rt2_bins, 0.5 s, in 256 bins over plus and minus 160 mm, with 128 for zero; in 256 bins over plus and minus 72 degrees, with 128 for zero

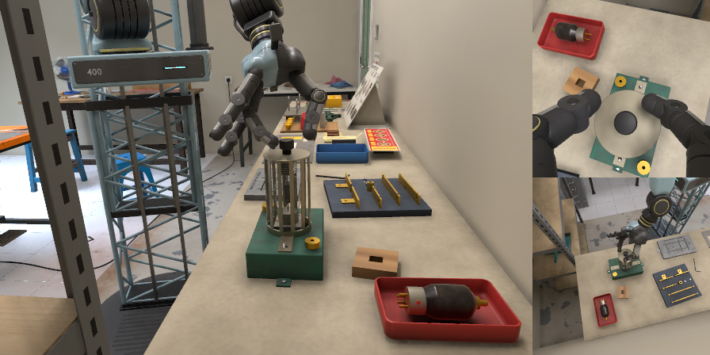R 609 373 237, 61 11 -79, 1 -99 -13, 42, tips 0 -33 176, 30 121 160, 0 32 178, -30 116 164. Base. Camera 1281 264 380, -95 9 -31, 11 99 -5

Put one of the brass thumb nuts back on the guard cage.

0 157 135 132 154 161 145 185 128 128 128 128 128 128 128 128 128 128 132 125 128 128 128
